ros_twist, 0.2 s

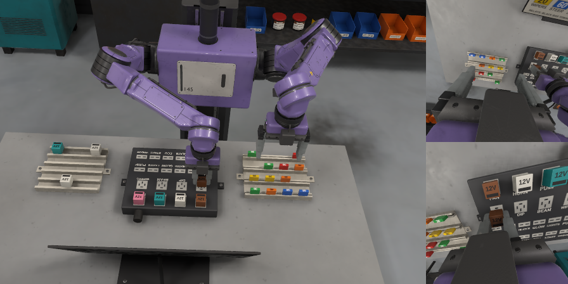R 512 7 81, 0 0 -100, 2 -100 0, 28. L 548 203 257, 0 0 -100, 0 -100 0, 94. Base. Camera 1230 15 1030, -68 2 -74, -3 100 5

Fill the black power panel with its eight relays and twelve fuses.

right_twist: {linear: {x: 0.001, y: 0.000, z: -0.007}, angular: {x: 0.00, y: 0.00, z: 0.00}}
right_gripper: {position: 0.000}
left_twist: {linear: {x: 0.000, y: 0.000, z: 0.000}, angular: {x: 0.00, y: 0.00, z: 0.00}}
left_gripper: {position: 0.094}
cmd_vel: {linear: {x: 0.000, y: 0.000}, angular: {z: 0.00}}
